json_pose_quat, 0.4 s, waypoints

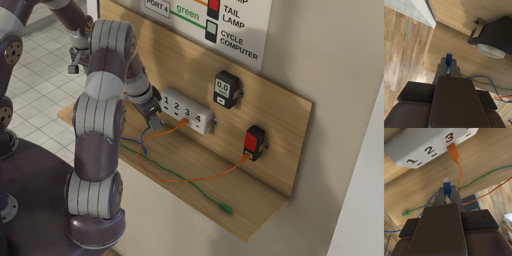R 462 15 113, 33 -7 -94, -27 -96 -2, 17. L 486 280 123, 26 6 -96, 21 -98 0, 13. Base. Camera -520 -880 1225, 60 47 -65, 65 -76 6
{"right": {"position": [0.462, 0.015, 0.113], "rotation": [0.014, 0.976, -0.136, 0.171], "gripper": 0.017}, "left": {"position": [0.486, 0.280, 0.123], "rotation": [0.015, -0.985, -0.104, -0.135], "gripper": 0.013}, "base": [0.000, 0.000, 0.000]}

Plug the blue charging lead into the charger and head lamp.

{"right": {"position": [0.505, 0.047, 0.111], "rotation": [-0.010, 0.985, -0.014, 0.173], "gripper": 0.000}, "left": {"position": [0.490, 0.275, 0.126], "rotation": [0.001, -0.989, -0.011, -0.145], "gripper": 0.000}, "base": [0.001, 0.000, 0.000]}
